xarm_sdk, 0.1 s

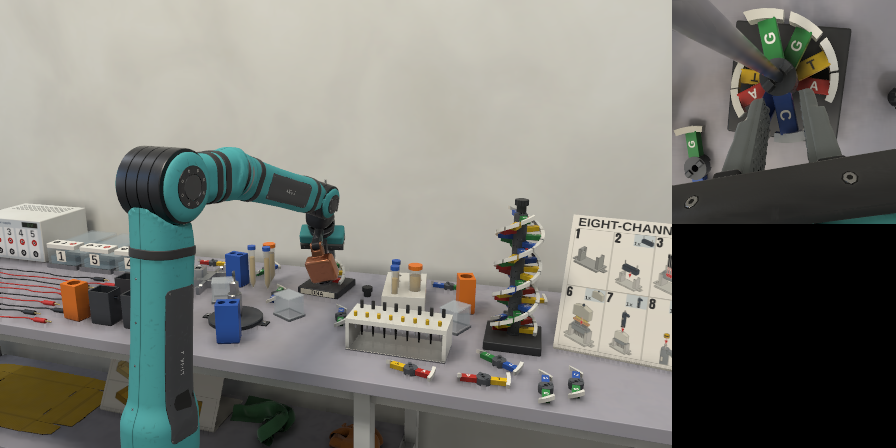R 737 152 84, 40 23 -89, 48 -88 -1, 26. Base. Camera -493 -777 590, 78 57 -25, 58 -81 -1
arm.set_servo_cartesian([737.2, 151.8, 83.9, -179.6, -27.4, 28.4])
arm.set_gripper_position(199)
base.move(0.0, 0.0, 0.0)

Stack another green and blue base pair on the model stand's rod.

arm.set_servo_cartesian([735.7, 150.4, 89.0, -179.6, -27.4, 28.4])
base.move(0.1, 0.1, 0.0)
